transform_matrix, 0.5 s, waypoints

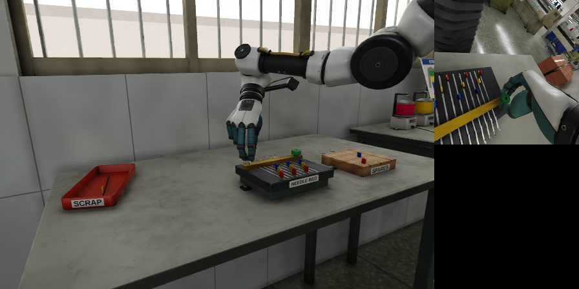R 492 -311 84, 0 1 -100, -10 100 1, 19, tips 15 30 124, 24 62 125, 6 64 126, -10 43 56, -22 42 51. Base. Camera 238 292 267, 49 -84 -23, -87 -49 -4
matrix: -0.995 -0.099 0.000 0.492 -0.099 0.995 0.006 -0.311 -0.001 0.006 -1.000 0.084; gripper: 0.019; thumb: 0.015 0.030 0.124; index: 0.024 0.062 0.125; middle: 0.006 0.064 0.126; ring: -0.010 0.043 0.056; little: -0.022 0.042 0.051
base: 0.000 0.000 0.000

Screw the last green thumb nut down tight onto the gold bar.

matrix: -0.995 -0.098 0.000 0.492 -0.098 0.995 0.005 -0.311 0.000 0.005 -1.000 0.079; gripper: 0.004; thumb: 0.015 0.039 0.122; index: 0.023 0.058 0.124; middle: 0.006 0.058 0.123; ring: -0.011 0.043 0.056; little: -0.022 0.041 0.051
